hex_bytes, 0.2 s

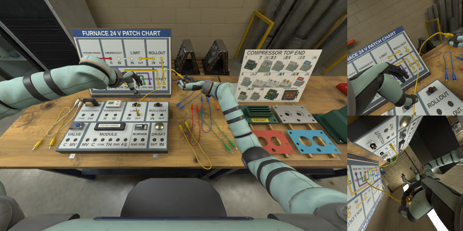R 32 334 462, -56 -14 81, -82 0 -57, 0, tips 14 34 90, 17 41 91, 6 38 53. L -155 348 397, 32 94 10, 3 9 -100, 42, tips 13 -12 104, 20 -66 105, 5 -66 105. Base. Head 0 49. Camera 568, 0 81 58, 100 0 0

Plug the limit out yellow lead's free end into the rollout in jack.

800800800800800800FFF8008008008008008008008008009867796C67B39137C87B5800800800800800800800800800800800800800800
